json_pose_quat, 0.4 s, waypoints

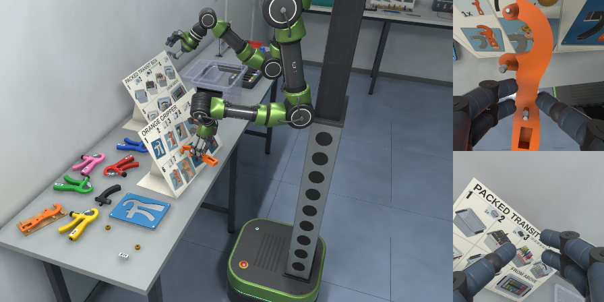R 612 -91 411, 87 -20 -45, 23 -65 72, 24, tips 0 -21 146, 12 20 147, -12 20 147. L 324 264 151, 16 12 -98, -26 -95 -16, 17, tips 0 15 145, 12 -18 146, -12 -18 146. Base. Camera -151 1424 1035, 25 -78 -57, -95 -32 3
{"right": {"position": [0.612, -0.091, 0.411], "rotation": [0.291, 0.798, 0.300, 0.434], "gripper": 0.024, "thumb": [0.000, -0.021, 0.146], "index": [0.012, 0.020, 0.147], "middle": [-0.012, 0.020, 0.147]}, "left": {"position": [0.324, 0.264, 0.151], "rotation": [0.071, -0.985, 0.138, -0.071], "gripper": 0.017, "thumb": [0.000, 0.015, 0.145], "index": [0.012, -0.018, 0.146], "middle": [-0.012, -0.018, 0.146]}, "base": [0.000, 0.000, 0.000]}

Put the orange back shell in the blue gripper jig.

{"left": {"position": [0.350, 0.395, 0.130], "rotation": [0.068, -0.995, -0.028, -0.062], "gripper": 0.002, "thumb": [0.000, 0.001, 0.140], "index": [0.012, -0.005, 0.141], "middle": [-0.012, -0.006, 0.142]}}
